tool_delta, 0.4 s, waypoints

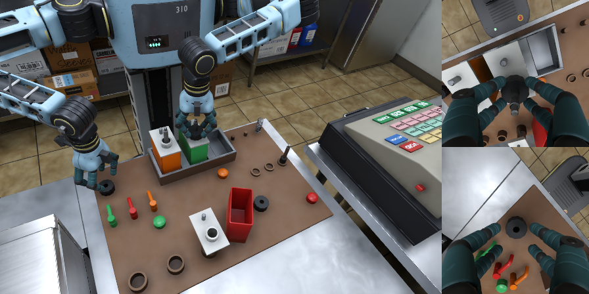R -264 631 419, 1 100 0, 31 0 95, 40, tips 19 -28 131, 19 28 131, -19 28 131, -19 -28 131. L -19 538 532, 1 100 0, 100 -1 9, 26, tips 18 21 130, 19 -21 130, -19 -21 130, -19 20 130. Base. Camera 703, 7 75 66, 100 -9 0

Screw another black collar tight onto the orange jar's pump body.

R500500500500500500501t500500500i500500500m500500500r500500500 L500500505501500484480t500480492i500529486m500529487r500471486 B500500500
